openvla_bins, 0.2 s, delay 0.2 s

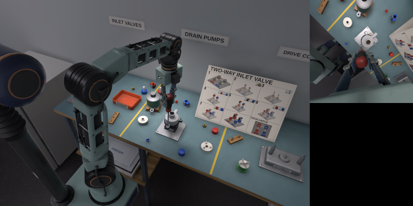R 61 -10 934, 2 73 68, 79 -43 43, 31. Base. Camera 868, -2 -74 -68

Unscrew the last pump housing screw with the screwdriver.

128 129 127 126 69 73 0 128 128 128
